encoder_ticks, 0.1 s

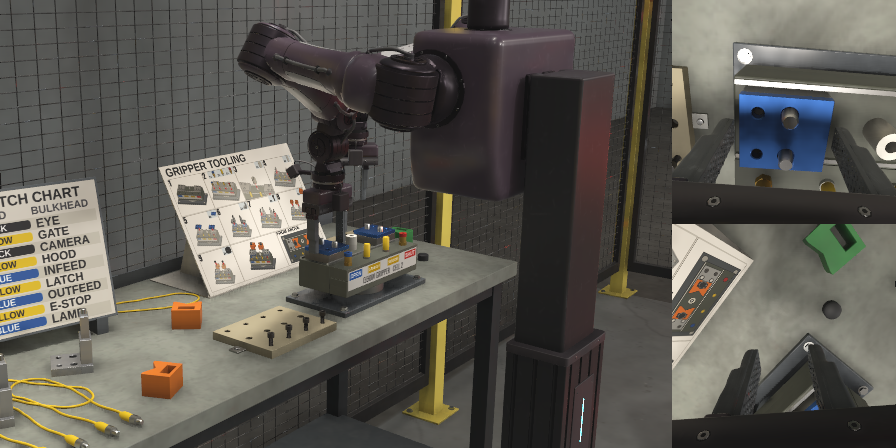R joints 105 42 -121 82 -70 14 -6, 551 -291 161, 0 0 -100, -70 -71 0, 38. L joints 100 -1 -118 87 -62 11 -2, 437 -52 115, 0 0 -100, -1 -100 0, 79. Torso joints 845. Base. Camera -739 1449 657, 59 -77 -25, -79 -61 1
3242,2526,667,2980,1249,2205,1980,38,3185,2036,706,3043,1341,2173,2027,79,845,0,0,2048

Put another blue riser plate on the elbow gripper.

3242,2526,667,2980,1249,2205,1980,38,3185,2036,706,3043,1341,2174,2027,86,845,0,0,2048
